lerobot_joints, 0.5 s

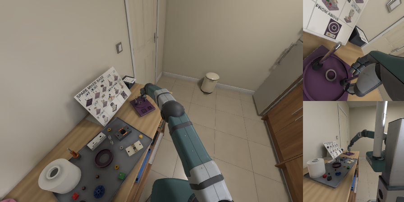R joints -30 70 47 22 -7, 737 409 62, 10 -3 -99, 81 59 6, 29, tips 15 25 124, 24 69 125, 6 69 125. Torso joints 686. Base. Camera 20 191 780, 69 15 -71, 21 -98 0
{"j1.pos": -30.3, "j2.pos": 69.9, "j3.pos": 47.0, "j4.pos": 22.4, "j5.pos": -7.4, "grip.pos": 30, "thumb_x.pos": 15.1, "thumb_y.pos": 24.9, "thumb_z.pos": 124.2, "index_x.pos": 24.0, "index_y.pos": 68.9, "index_z.pos": 125.3, "middle_x.pos": 6.1, "middle_y.pos": 69.0, "middle_z.pos": 125.4, "t1.pos": 686.4, "forward.pos": 0.0, "left.pos": 0.0, "turn_left.pos": 0.0}

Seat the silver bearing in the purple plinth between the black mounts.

{"j1.pos": -31.8, "j2.pos": 54.9, "j3.pos": 59.9, "j4.pos": 24.9, "j5.pos": -7.2, "grip.pos": 36, "thumb_x.pos": 15.1, "thumb_y.pos": 21.9, "thumb_z.pos": 124.2, "index_x.pos": 24.0, "index_y.pos": 71.8, "index_z.pos": 125.2, "middle_x.pos": 6.0, "middle_y.pos": 71.9, "middle_z.pos": 125.4, "t1.pos": 686.3, "forward.pos": 0.0, "left.pos": 0.0, "turn_left.pos": 0.0}
